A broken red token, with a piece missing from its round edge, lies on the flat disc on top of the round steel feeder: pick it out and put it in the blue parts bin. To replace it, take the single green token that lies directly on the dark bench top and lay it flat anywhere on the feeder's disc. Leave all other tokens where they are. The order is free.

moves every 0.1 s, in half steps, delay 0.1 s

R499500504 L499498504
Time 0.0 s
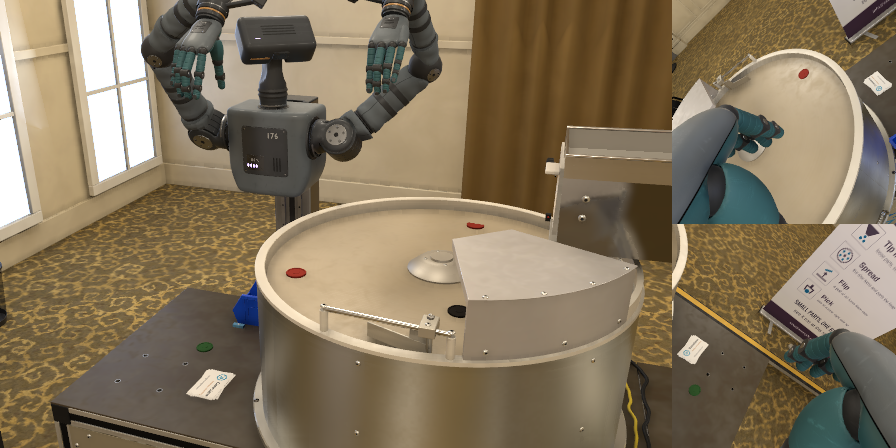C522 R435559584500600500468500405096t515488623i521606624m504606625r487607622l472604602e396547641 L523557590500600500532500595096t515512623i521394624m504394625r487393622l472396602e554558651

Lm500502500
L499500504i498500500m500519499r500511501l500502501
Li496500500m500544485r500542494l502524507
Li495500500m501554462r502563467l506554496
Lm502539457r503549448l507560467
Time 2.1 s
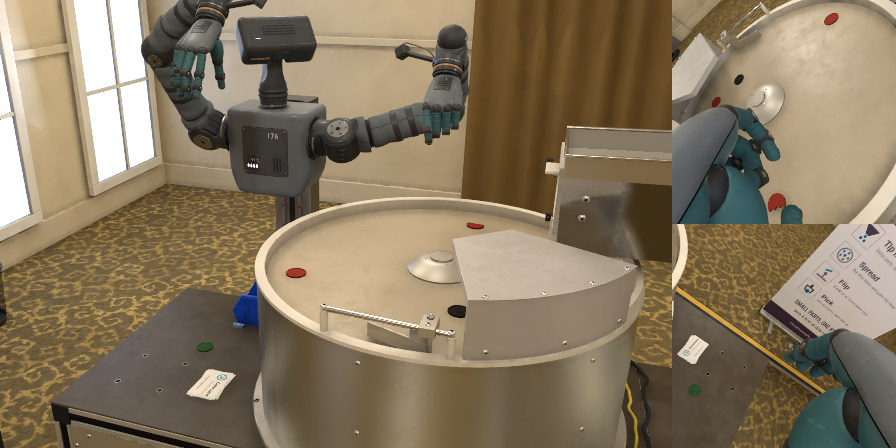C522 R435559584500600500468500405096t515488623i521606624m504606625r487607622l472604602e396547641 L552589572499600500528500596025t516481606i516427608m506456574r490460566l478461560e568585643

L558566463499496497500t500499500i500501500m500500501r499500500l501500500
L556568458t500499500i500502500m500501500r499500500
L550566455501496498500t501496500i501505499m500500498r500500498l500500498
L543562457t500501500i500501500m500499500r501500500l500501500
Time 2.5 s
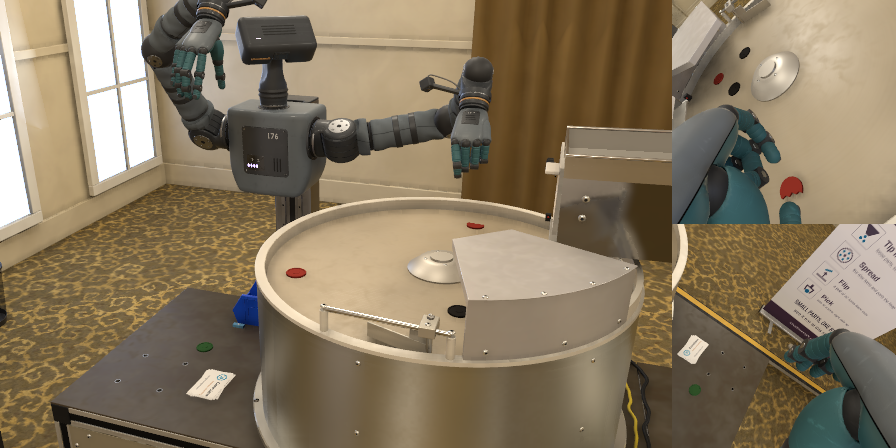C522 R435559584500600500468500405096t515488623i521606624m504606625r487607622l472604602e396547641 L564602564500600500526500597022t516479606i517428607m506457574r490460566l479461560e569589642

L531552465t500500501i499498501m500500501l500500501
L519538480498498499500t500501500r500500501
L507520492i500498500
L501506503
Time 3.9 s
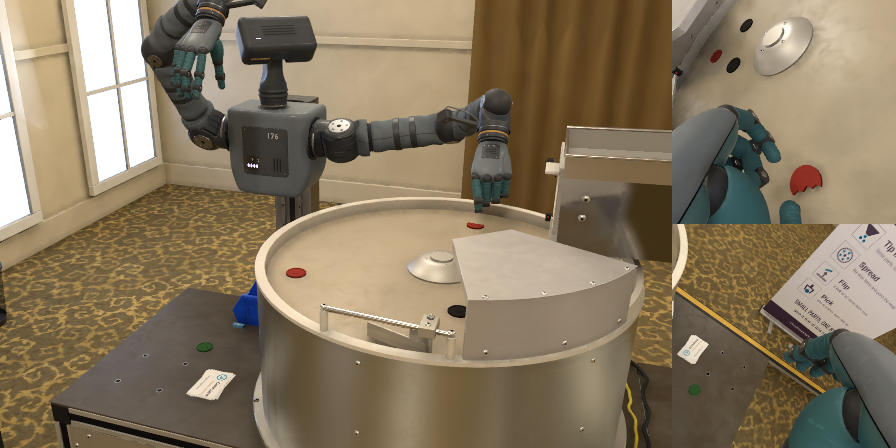C522 R435559584500600500468500405096t515488623i521606624m504606625r487607622l472604602e396547641 L572615556500600500524500597021t516479606i517428607m506457575r490460566l479461560e569592638

L491528490500506500500
L491534490
L494532498500504500500
L497526503
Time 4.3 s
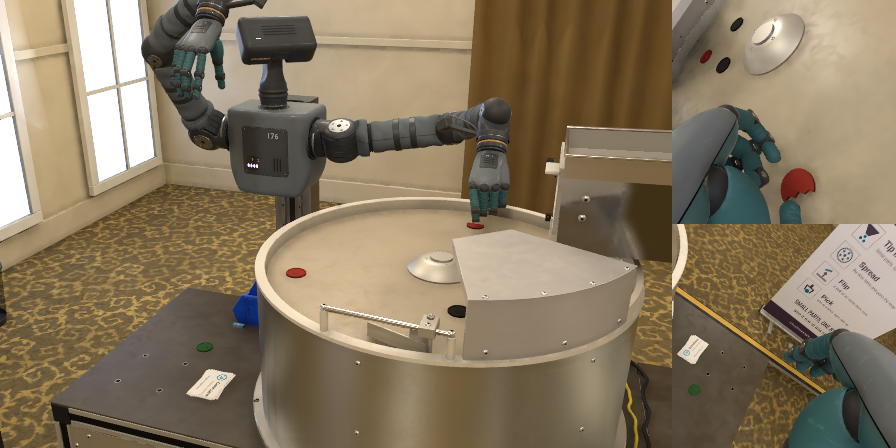C522 R435559584500600500468500405096t515488623i521606624m504606625r487607622l472604602e396547641 L570621553500600500526500596021t516479606i517428607m506457575r490460566l479461560e569592638

L499518504
hold
L497502503
hold
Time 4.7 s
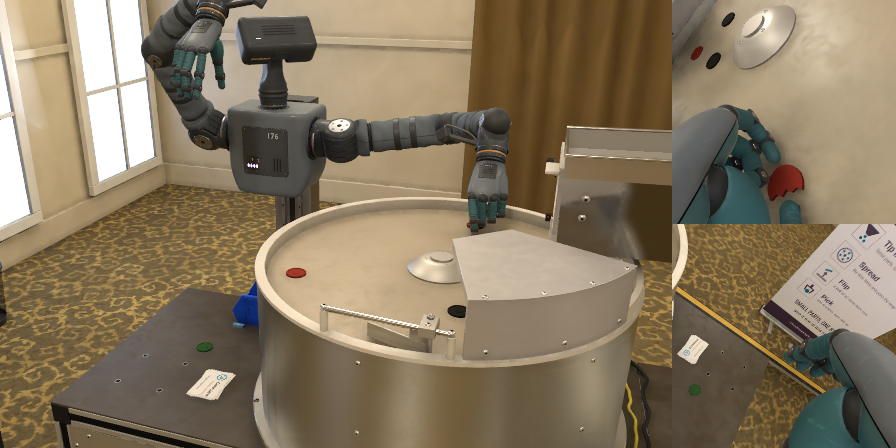C522 R435559584500600500468500405096t515488623i521606624m504606625r487607622l472604602e396547641 L570624553500600500527500596021t516479606i517428607m506457575r490460566l479461560e569592639

hold
Lt501498500i500502501
Lt501495500i500504501
hold
Li500504500
Lt500498500i501504500
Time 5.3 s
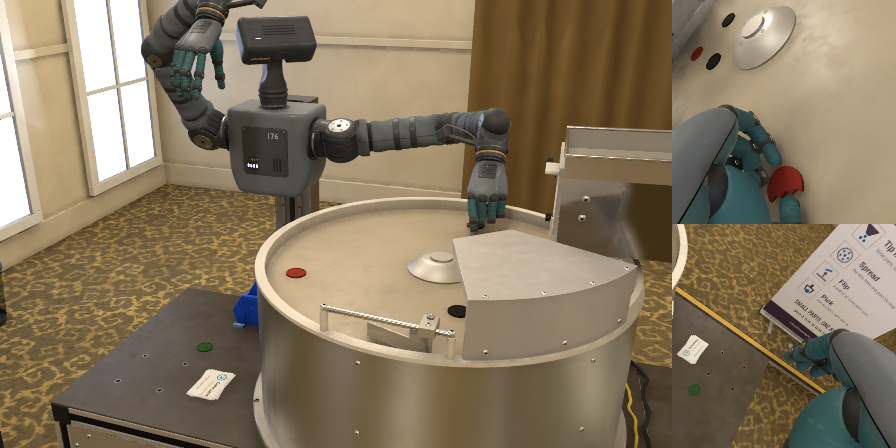C522 R435559584500600500468500405096t515488623i521606624m504606625r487607622l472604602e396547641 L570624553500600500527500596015t517474606i517431607m506457574r490460566l479461560e569592639

Li500504501
Lt500498500i500504501
Lt500497501i500502501
Lt500501500i500501500
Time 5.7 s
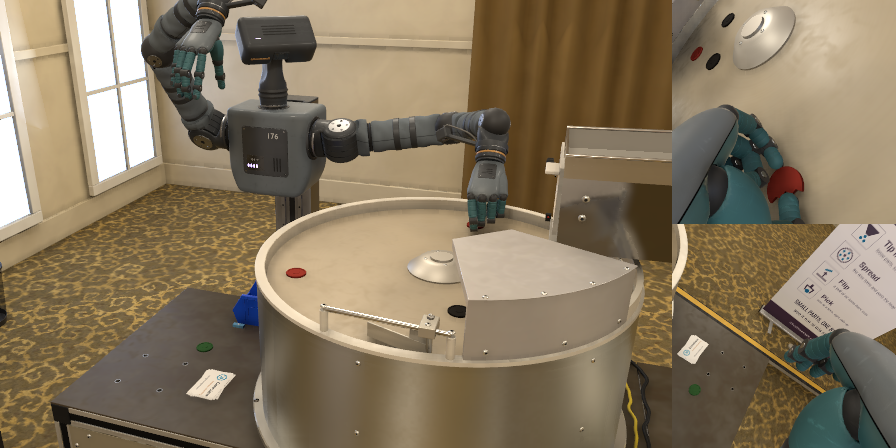C522 R435559584500600500468500405096t515488623i521606624m504606625r487607622l472604602e396547641 L570624553500600500527500596012t517473606i517435608m506457574r490460566l479461560e569592639

Lt500498499i500503499m500500498r500499498l500500498
Lm500500497r500500497l501500497
L500494504t501496499i501504499m500500497r500500497
L500486504m500500497r500500497l501500497
L499480504t500496499i501504499m500500497r500500497
L497476503m500500497r500500497l500500498
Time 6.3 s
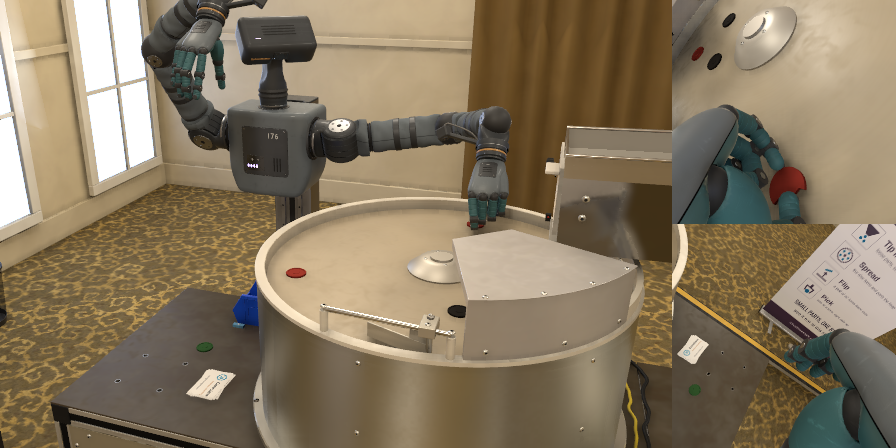C522 R435559584500600500468500405096t515488623i521606624m504606625r487607622l472604602e396547641 L571623554500600500527500596011t518472606i518436608m506457571r490460562l479461557e569593639

L497468503i500504498m500500497r500499497l500500498
L499464504m500500497l500499498
L499476504
Lm500499498r499499499l500499499
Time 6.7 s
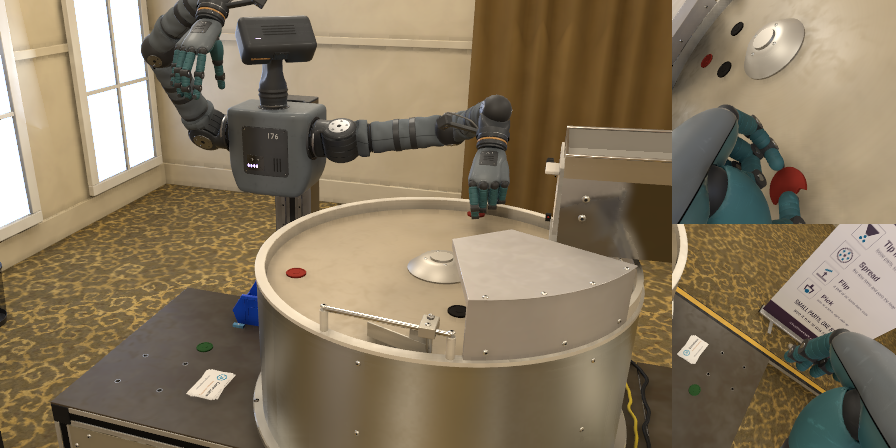C522 R435559584500600500468500405096t515488623i521606624m504606625r487607622l472604602e396547641 L570617554500600500527500596011t518472607i518436608m506457567r490459559l479460554e569593636

hold
L499498504
R496500505 L497494503
R478500511e487498512 L495476502
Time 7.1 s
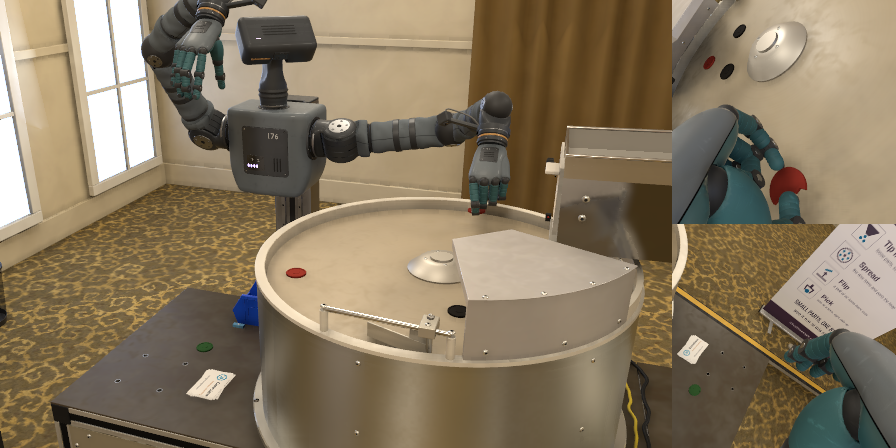C522 R435559584500600500468500405096t515488623i521606624m504606625r487607622l472604602e396547641 L570616554500600500527500596011t518472607i518436608m506456565r490458558l478459553e569593636

R457500517e471496525 L490456503500498500500
R434498525 L468438504499494502500
R421498531 L444430506499490502500
R431500526 L418452506499486504500
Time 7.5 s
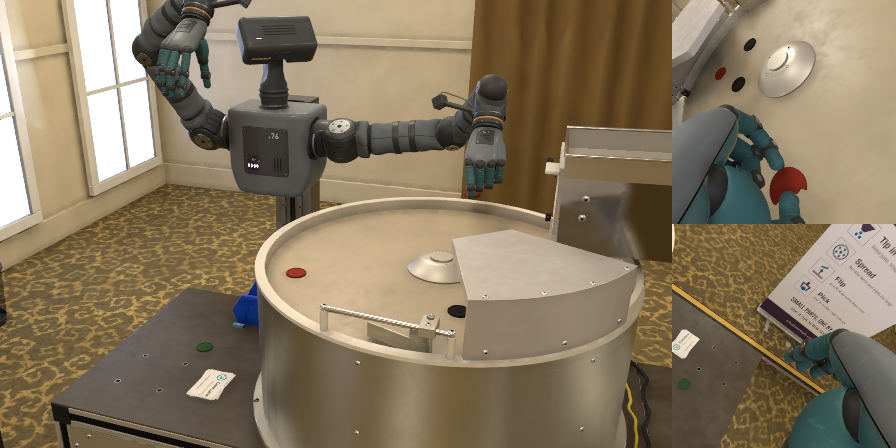C522 R422559588500600500468500405096t515488623i521606624m504606625r487607622l472604602e385548647 L564603554499600500523500597011t518472607i518436608m506456565r490458558l478459553e568594629

R452500517 L398482507500482506500
R478500511 L394500507500482506500
R495500507 L392510506500480506500
L389514508501480507500
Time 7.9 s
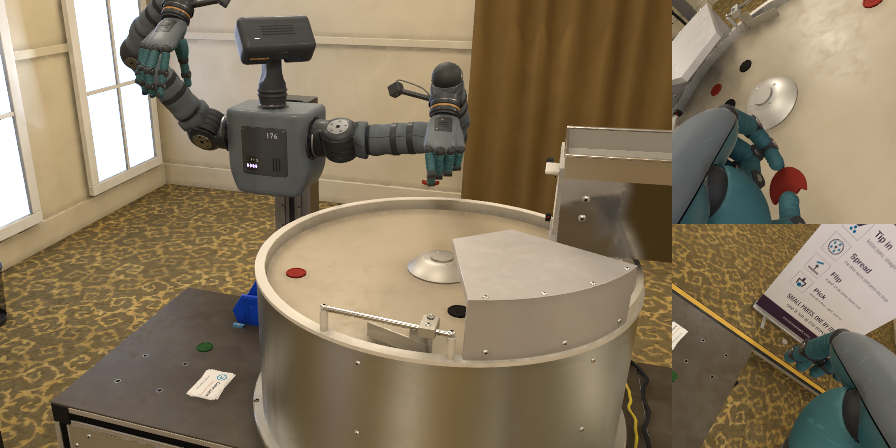C522 R416559590500600500468500405096t515488623i521606624m504606625r487607622l472604602e381549650 L541602554495600499509501600011t518472607i518436608m506456565r490458558l478459553e567595627

L387516507504480506500
L386514504504478506500e452550395
Re501496498 L388512505503476503500e445524407
L396510508504478501500e447498423
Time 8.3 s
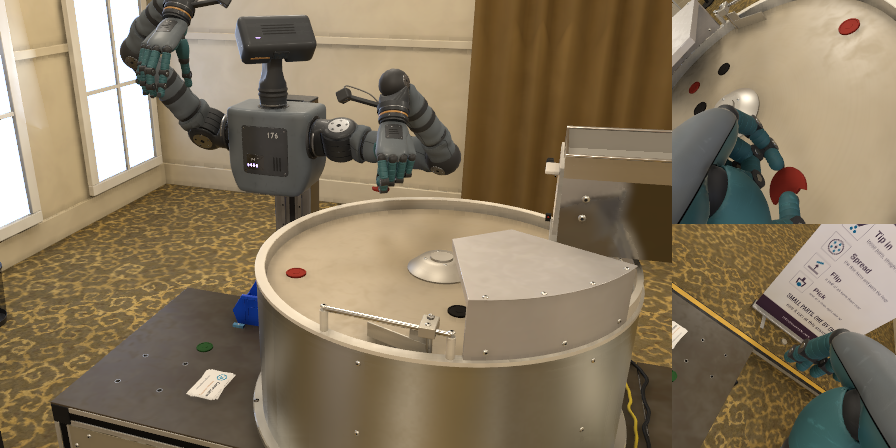C522 R416559590500600501468500405096t515488623i521606624m504606625r487607622l472604602e381549650 L517606555492600500493499600011t518472607i518436608m506456565r490458558l478459553e558603607

Re504500500 L402508508504478501500e451478439
L406508508504478501500e454458454
L407510506504478501500e452444459
L405512505504476500500e441436459
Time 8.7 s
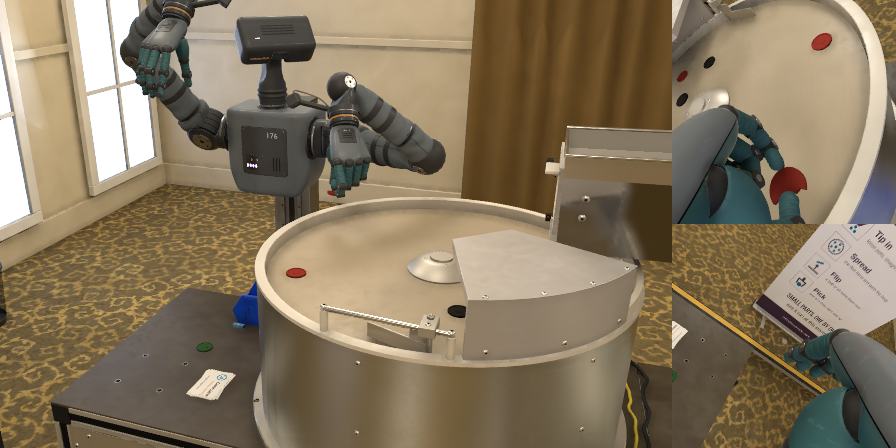C522 R416559590500600500468500405096t515488623i521606624m504606625r487607622l472604602e381549650 L498608556492600502478497598011t518472607i518436608m506456565r490458558l478459553e550599598

L396512506507472499500e423430456
L392512506506468496500e405428458
L389516507506466496500e389434464
L393526513506466496500e384448473
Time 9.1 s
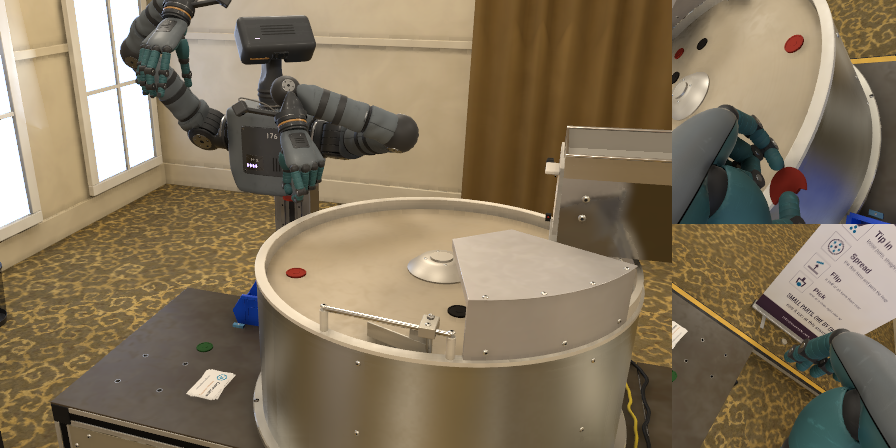C522 R416559590500600500468500405096t515488623i521606624m504606625r487607622l472604602e381549650 L476611557494600504457494590011t518472607i518436608m506456565r490458558l478459553e534583589

L402540523507466494500e384458484
L423556532505466493500e397468493
L462572541505464493500e428478502
L499584547505464493500e459486505
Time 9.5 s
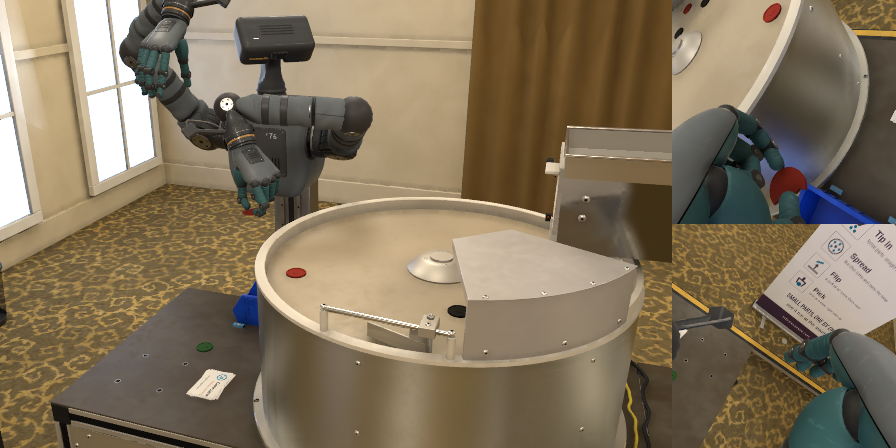C522 R415559590500600500468500405096t515488623i521606624m504606625r487607622l472604602e381549650 L457621562498600508435493576011t518472607i518436608m506456565r490458558l478459553e510573585

L525584546506464491500e476486506
L537582543507464492500e479490504
L536584534506464491500e477506497
L528590526506466491500e474532485
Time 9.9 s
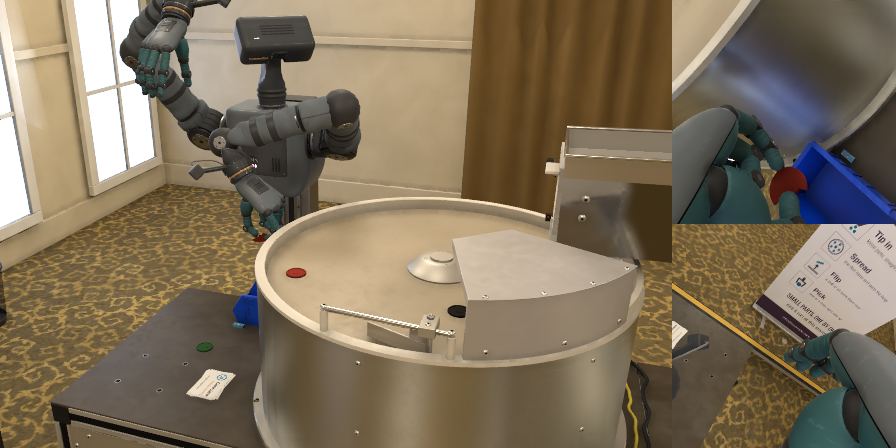C522 R416559590500600500468500405096t515488623i521606624m504606625r487607622l472604602e381549650 L463642572502599512414496551011t518472607i518436608m506456565r490458558l478459553e502571586

L520594519506472491500
L512590513505480493500
L507568509501488496500
L504544506
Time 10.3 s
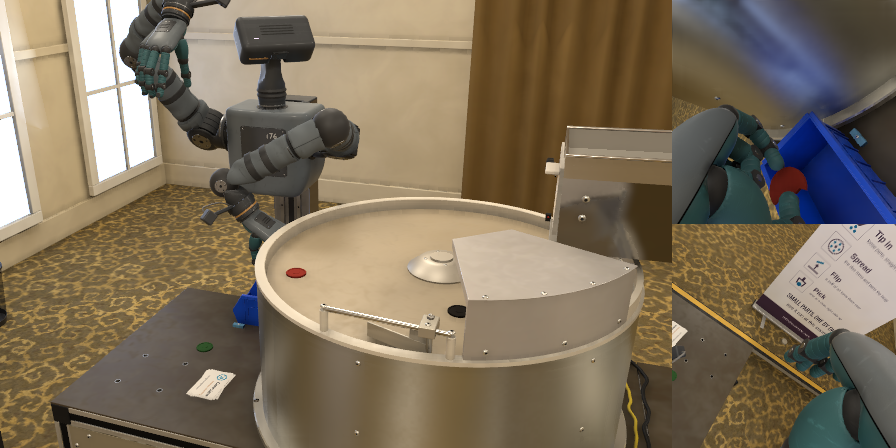C522 R415559590500600500468500405096t515488623i521606624m504606625r487607622l472604602e381549650 L466661575505599516407499537011t518472607i518436608m506456565r490458558l478459553e497581582

L501520503
hold
hold
hold
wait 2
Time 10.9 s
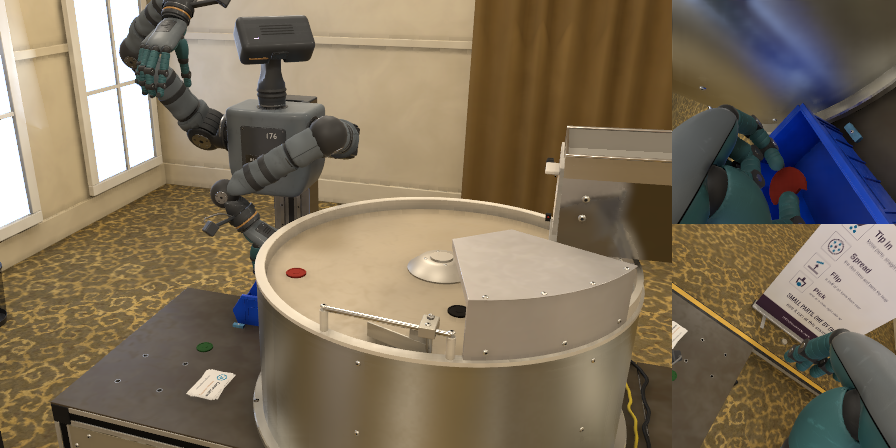C522 R415559590500600500468500405096t515488623i521606624m504606625r487607622l472604602e381549650 L466664575505599516407499536011t518472607i518436608m506456565r490458558l478459553e496583581

L504498501
R502498505
L502500501
hold
hold
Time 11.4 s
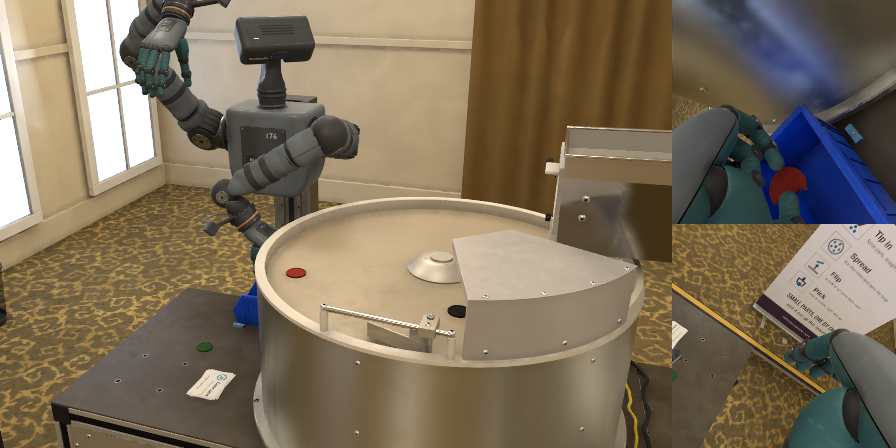C522 R415559590500600500468500405096t515488623i521606624m504606625r487607622l472604602e381549650 L466664575505599516407499536011t518472607i518436608m506456565r490458558l478459553e497583581

L503520503
L504544506
L502564505
L501572503497498501500
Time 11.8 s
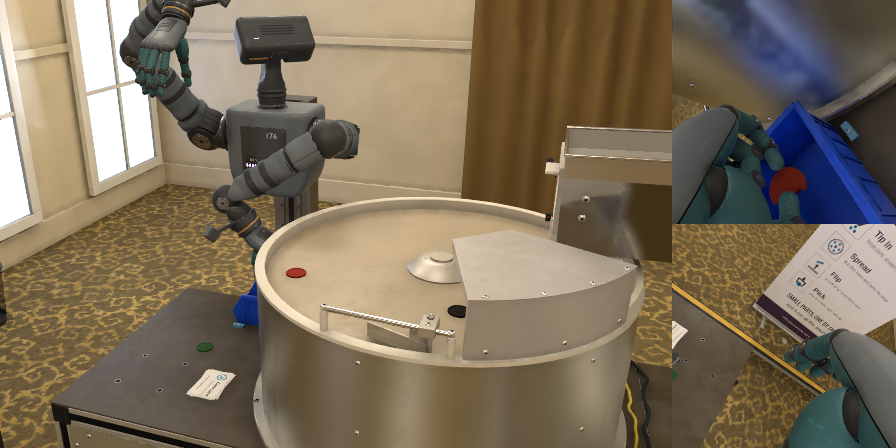C522 R415559590500600500468500405096t515488623i521606624m504606625r487607622l472604602e381549650 L467670575505599516407499537011t518472607i518436608m506456565r490458558l478459553e495588580

L501570503
L501562503e493552495
L501544503e501542496
L501526503
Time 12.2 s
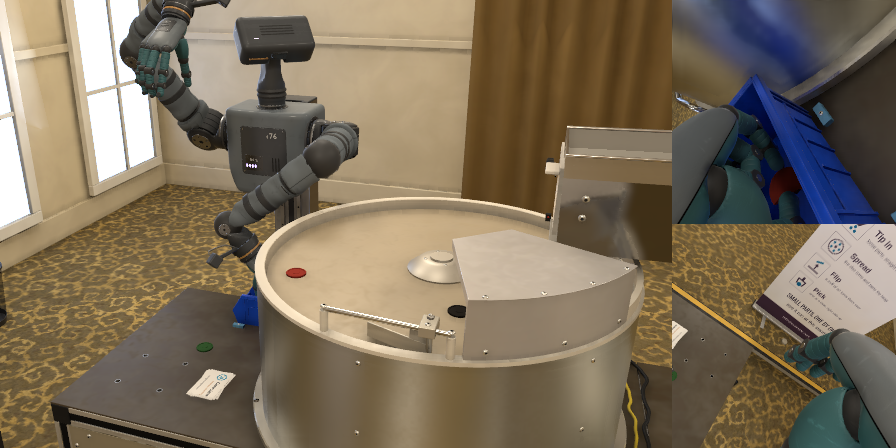C522 R415559590500600500468500405096t515488623i521606624m504606625r487607622l472604602e382549650 L467684575505599515407499536011t518472607i518436608m506456565r490458558l478459553e493596579

L502512501t500496497i501504499r500499499l500500499
hold
hold
hold
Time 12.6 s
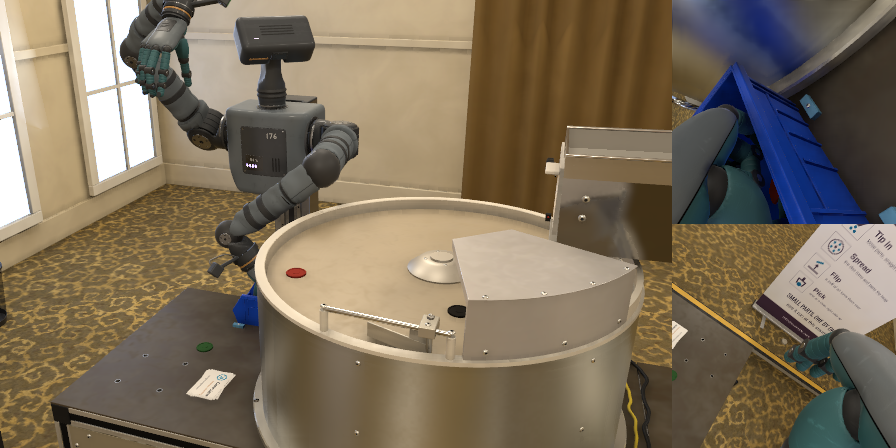C522 R415559590500600500468500405096t515488623i521606624m504606625r487607622l472604602e381549650 L467687575505599515407499536011t518471606i518435608m506456565r490458557l478459552e493600579

L501496503t500498499i500503499
Lt500500501i500501500
Lt500501500i500499499
Lt500502500i500498499
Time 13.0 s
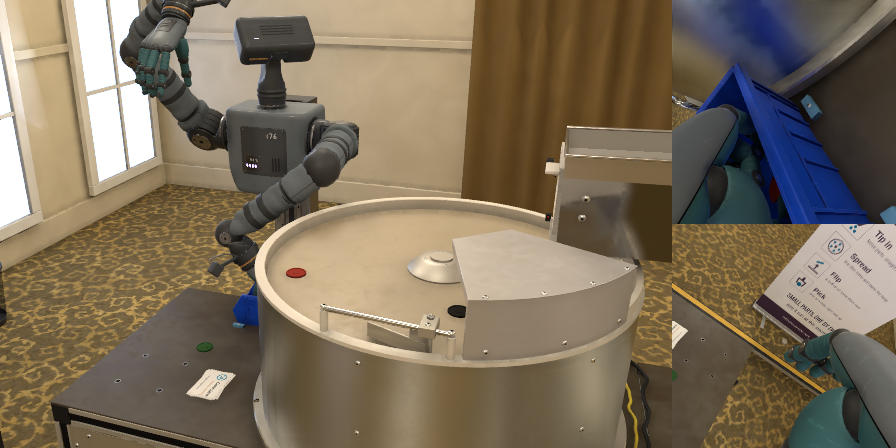C522 R415559590500600500468500405096t515488623i521606624m504606625r487607622l472604602e381549650 L467687575505599515407499536011t518471606i518435609m506456565r490458557l478459552e493599579

Lt500503500i500496500r500500501l500500501
Lt499506500i499494500m500501505r500502503l500500503
Lm500500506r500503504l500501503
L501498503m500500506r500501506
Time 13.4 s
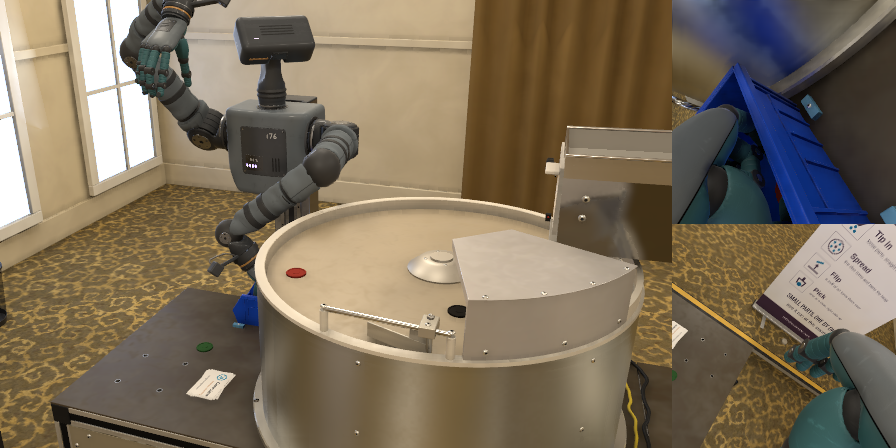C522 R415559590500600500468500405096t515488623i521606624m504606625r487607622l472604602e381549650 L467687575505599515407499536016t517475606i517431608m506456566r490458558l478459553e493599579

L501494503t500502500i500498500m500500505r500500505l501502503
L501478503t499505500i499495499l501501503
L501460503r500500502l501501503
L501442503
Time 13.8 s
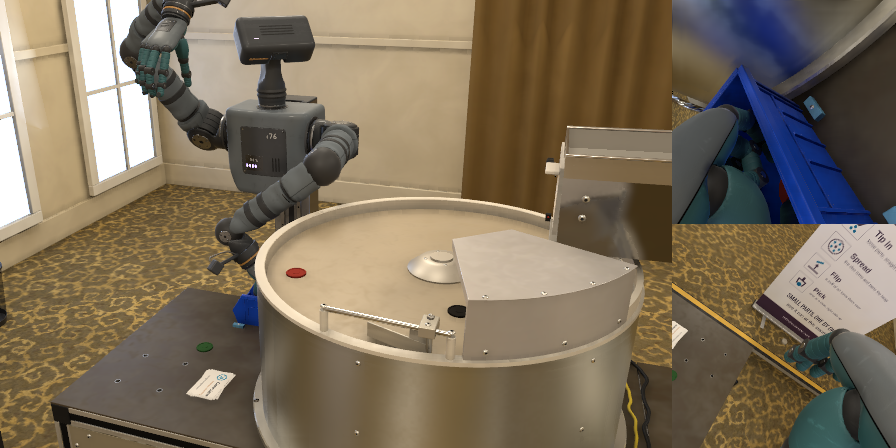C522 R415559590500600500468500405096t515488623i521606624m504606625r487607622l472604602e381549650 L467685575505599515407499536023t517480606i517427608m506457573r490460565l478461557e493598579

L498428499t500501500i500499500r500500501l500500502
L490420494499506502500
R501500503 L476422484497512501500
L449454465495522502500e468476509
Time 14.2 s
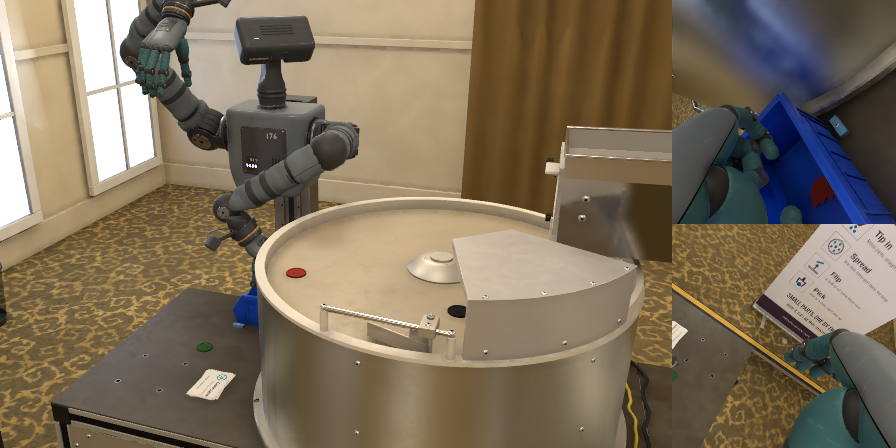C522 R416559590500600500468500405096t515488623i521606624m504606625r487607622l472604602e381549650 L466670574504599515407498537027t516482606i516424607m506457574r490460566l478461560e497589580

L426490449494530504500e442498509
L416512441491534505500
L414520440491536507500
L415528442491536507500e448546507
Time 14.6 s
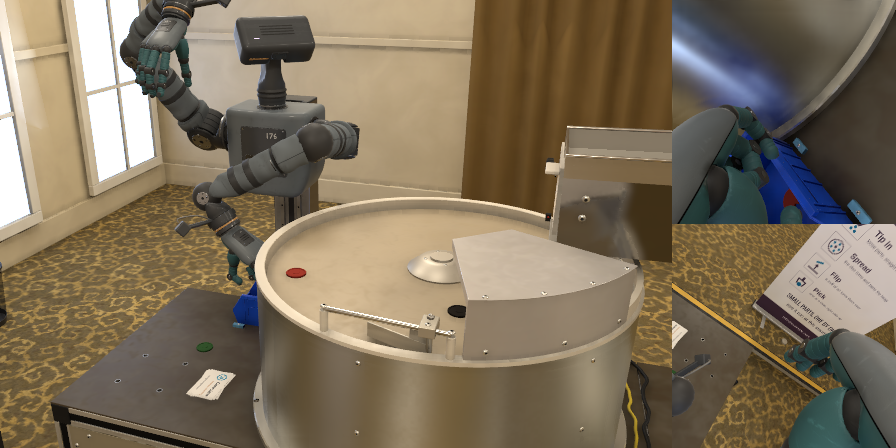C522 R415559590500600500468500405096t515488623i521606624m504606625r487607622l472604602e381549650 L451665564504599510417498555027t516482606i516424607m506457574r490460566l478461560e487587582

L421534445491534507500e451554509
L428544448491534507500e452558511
Re501500496 L438546456491530505500e465568512
L461546474494520504500e477570508
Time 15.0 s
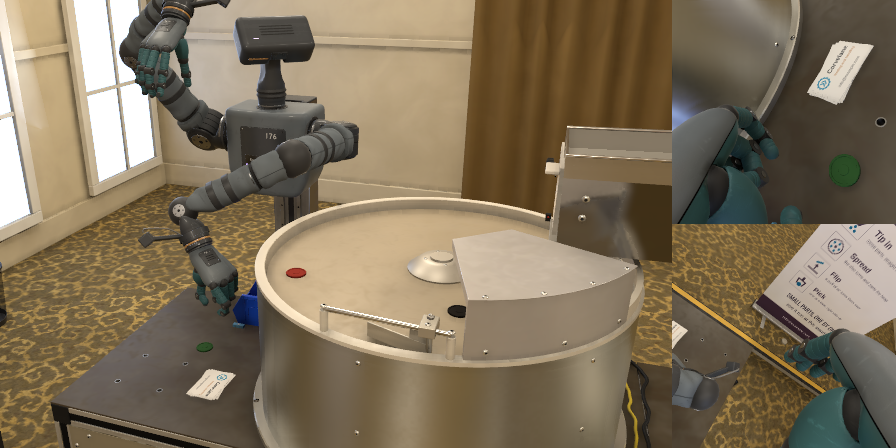C522 R415559590500600500468500405096t515488623i521606624m504606625r487607622l472604602e381549650 L434673551502600503434498575027t516482606i516424607m506457574r490460566l478461560e476597584

L485540490497510503500e493552506
L497524497497504503500
hold
hold
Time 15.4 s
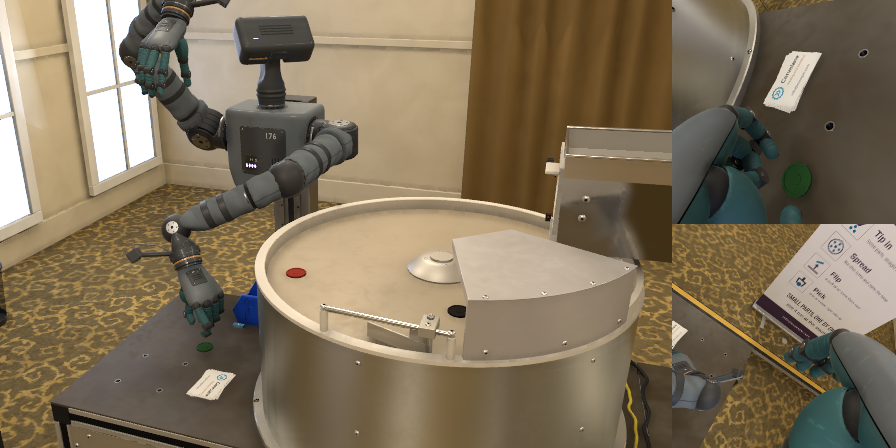C522 R415559590500600500468500405096t515488623i521606624m504606625r487607622l472604602e381549650 L428680547500600501441499581027t516482606i516424607m506457574r490460566l478461560e474608585

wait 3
L504500501
hold
hold
L503500503
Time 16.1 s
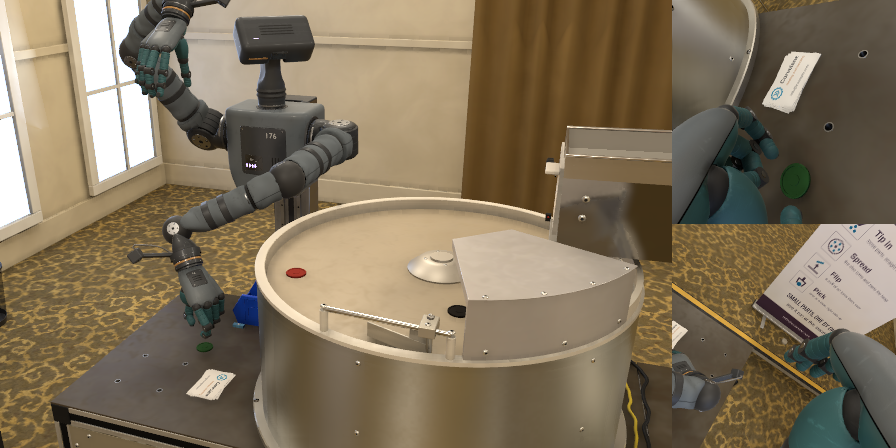C522 R415559590500600500468500405096t515488623i521606624m504606625r487607622l472604602e381549650 L428681547500600500441500581027t516482606i516424607m506457574r490460566l478461560e474608585

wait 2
L512512496e507520499
L523526492e512530496
L520534493e506530500
L512532496498500499500
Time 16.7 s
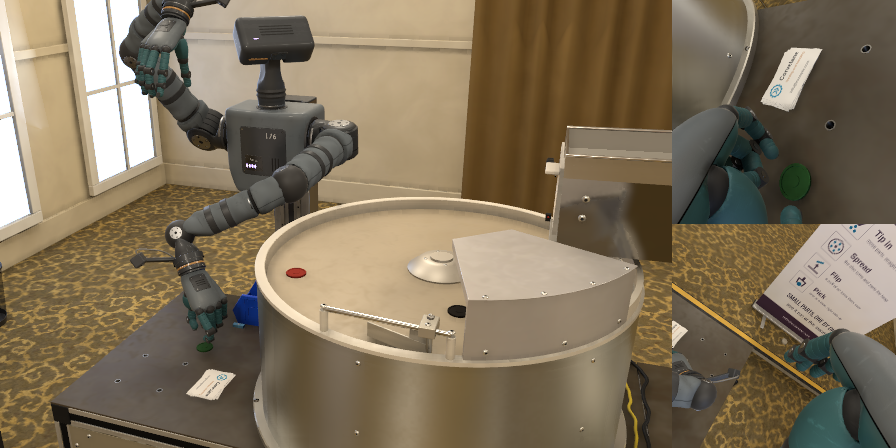C522 R415559590500600500468500405096t515488623i521606624m504606625r487607622l472604602e382549650 L430685545500600501441500581027t516482606i516424607m506457574r490460566l478461560e476612585

L506526500
L501518503
L501510503
hold
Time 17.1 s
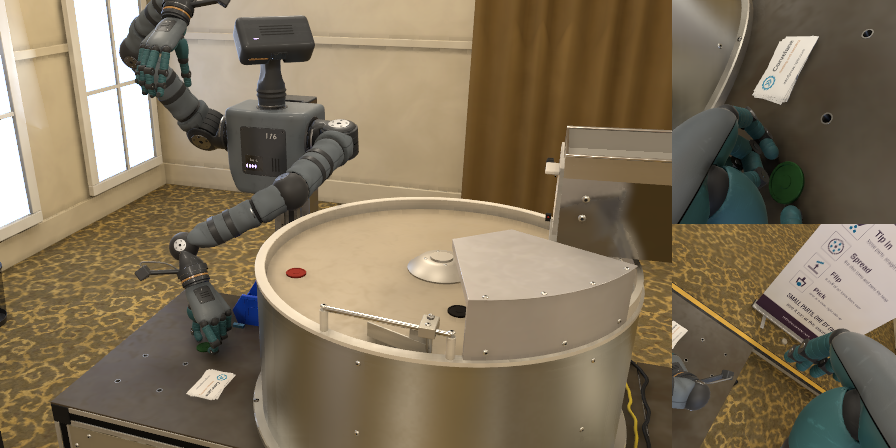C522 R415559590500600500468500405096t515488623i521606624m504606625r487607622l472604602e382549650 L431690545500600500441500581027t516482606i516424607m506457574r490460566l478461560e475615585

hold
Li500500501
Lt501498500i500502501
Lt501496500i500505500
hold
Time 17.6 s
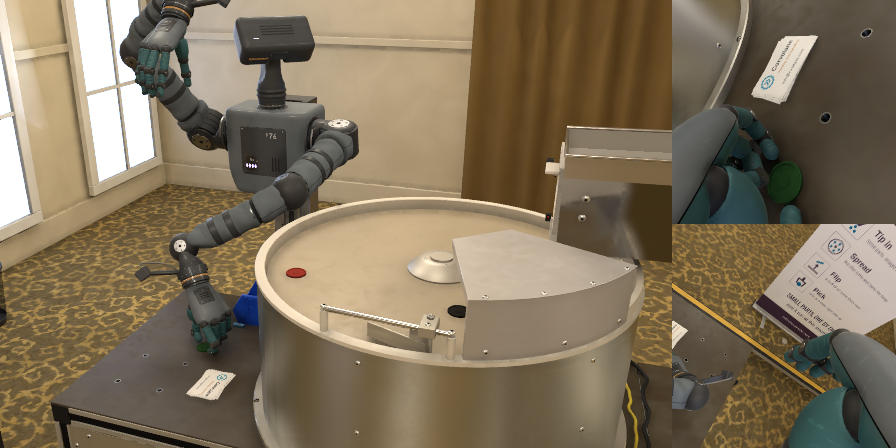C522 R415559590500600500468500405096t515488623i521606624m504606625r487607622l472604602e381549650 L431690545500600499441501581025t516480606i516425607m506457574r490460566l478461560e475615585

Lt500497500i500505500
Li500504501
Li500504501
Lt501498501i501504501
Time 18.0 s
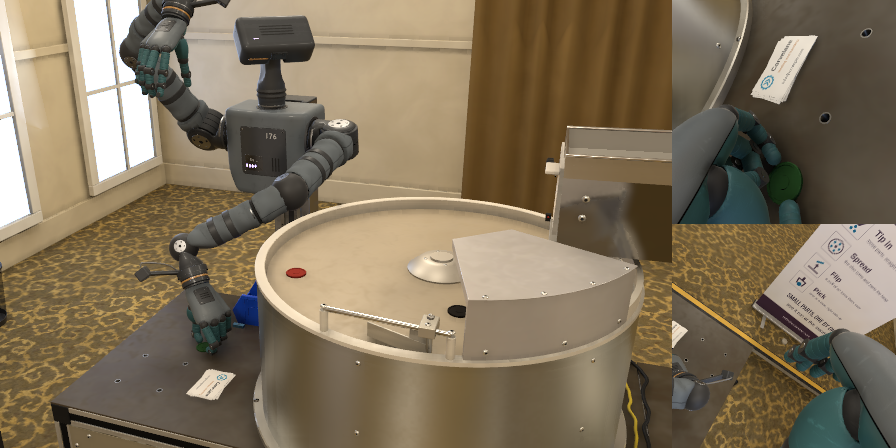C522 R415559590500600500468500405096t515488623i521606624m504606625r487607622l472604602e382549650 L431690545500600499441501581019t516478606i517432607m506457574r490460566l478461560e475615585

Lt501496500i501504500
Lt500499500i500501500l501500499
Lt500497499i500503499m500500497r500500497l501499497
hold
L503494503t500496499i500504499m500500497r500500497l501500497
L503486503i501505499m500500497r500500497l500500498
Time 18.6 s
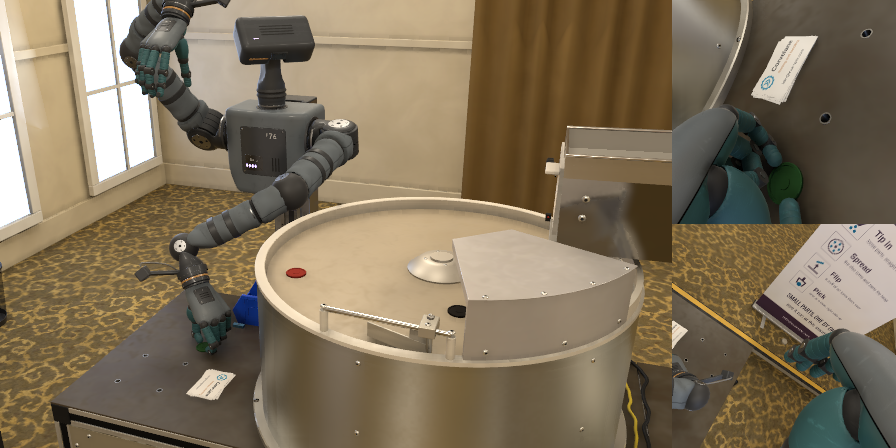C522 R415559591500600500468500405096t515488623i521606624m504606625r487607622l472604602e382549650 L431690545500600499441501581018t517477606i517432607m506456572r490460564l479460557e475615585

L501480503
L501476503m500500497r500500497l500500498
L503468503
L504462501m500500497r500499498l501499498
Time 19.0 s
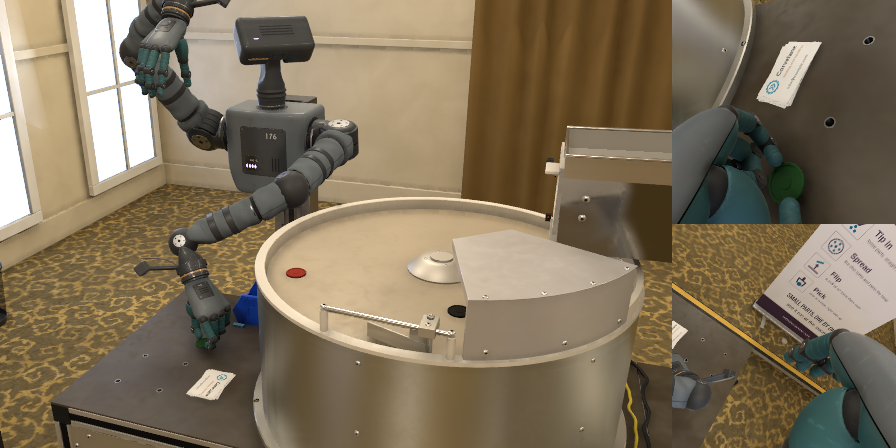C522 R415559590500600500468500405096t515488623i521606624m504606625r487607622l472604602e382549650 L431686545500600500441500581017t517476607i517432608m506456568r490460561l479461555e476613585

L504476501
L501492503
Lm500499499r500499499l500499499
hold
L504496501
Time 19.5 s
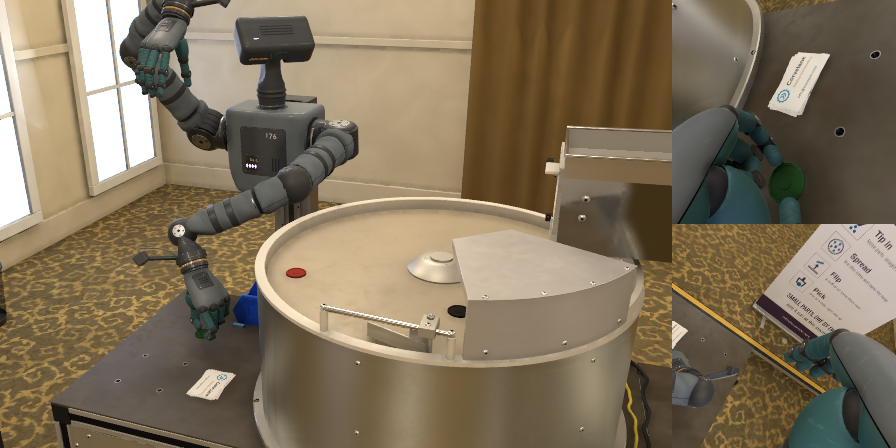C522 R415559590500600500468500405096t515488623i521606624m504606625r487607622l472604602e382549650 L431681545500600500441500581018t517476607i517432608m506456565r490458558l479459552e477610584

L508480501500502500500
L514460497500506500500
L522434494500514500500
L528414494500524500500
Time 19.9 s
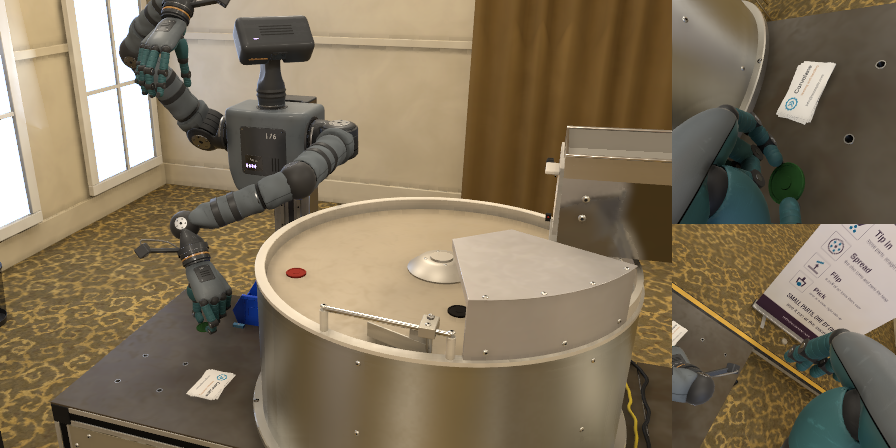C522 R415559590500600500468500405096t515488623i521606624m504606625r487607622l472604602e381549650 L434673544500600500446501584018t517476607i517432608m506455565r490458558l479459552e483605581

L531402493500532500500
L532398491502536501500
L532398491502536501500
L532400491500536500500e565444504
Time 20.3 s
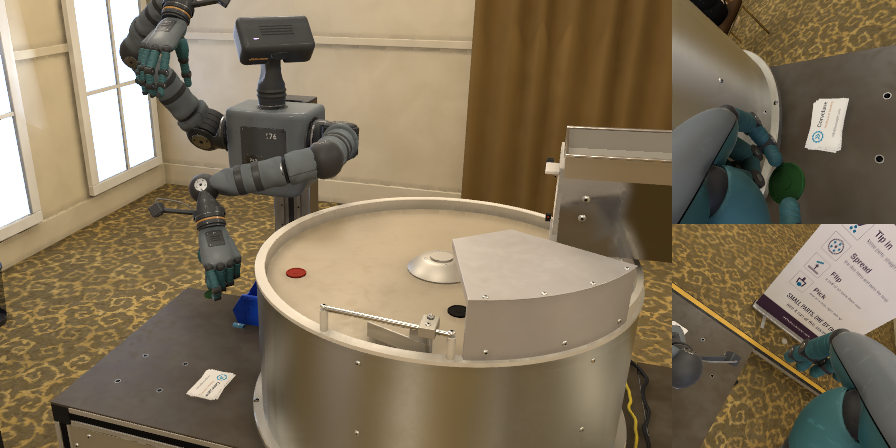C522 R415559590500600500468500405096t515488623i521606624m504606625r487607622l472604602e381549650 L439654542500600500466500594018t517476607i517432608m506455565r490458558l479459552e494595579

L534402490500536500500
L538402487500536500500
L545404485500536500500
L549408485501536498500
